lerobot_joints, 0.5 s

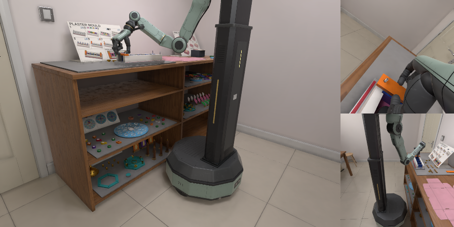R joints -36 18 106 29 -98 -40, 443 399 949, -1 1 -100, 6 100 1, 14, tips 22 33 129, 23 79 130, 8 54 75, -13 51 67. Torso joints 678. Base. Camera -679 1173 1045, 62 -70 -35, -74 -67 2
{"j1.pos": -35.8, "j2.pos": 18.0, "j3.pos": 106.3, "j4.pos": 28.7, "j5.pos": -97.6, "j6.pos": -39.9, "grip.pos": 12, "thumb_x.pos": 22.4, "thumb_y.pos": 32.9, "thumb_z.pos": 128.6, "index_x.pos": 23.1, "index_y.pos": 78.7, "index_z.pos": 130.5, "middle_x.pos": 8.0, "middle_y.pos": 53.7, "middle_z.pos": 75.4, "ring_x.pos": -13.4, "ring_y.pos": 51.3, "ring_z.pos": 67.4, "t1.pos": 677.5, "forward.pos": 0.0, "left.pos": 0.0, "turn_left.pos": 0.0}

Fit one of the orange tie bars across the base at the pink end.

{"j1.pos": -35.8, "j2.pos": 18.2, "j3.pos": 105.6, "j4.pos": 28.7, "j5.pos": -97.3, "j6.pos": -40.1, "grip.pos": 0, "thumb_x.pos": 22.5, "thumb_y.pos": 38.8, "thumb_z.pos": 126.2, "index_x.pos": 24.3, "index_y.pos": 71.6, "index_z.pos": 127.9, "middle_x.pos": 8.0, "middle_y.pos": 52.9, "middle_z.pos": 76.1, "ring_x.pos": -13.3, "ring_y.pos": 50.5, "ring_z.pos": 67.9, "t1.pos": 677.6, "forward.pos": 0.0, "left.pos": 0.0, "turn_left.pos": 0.0}
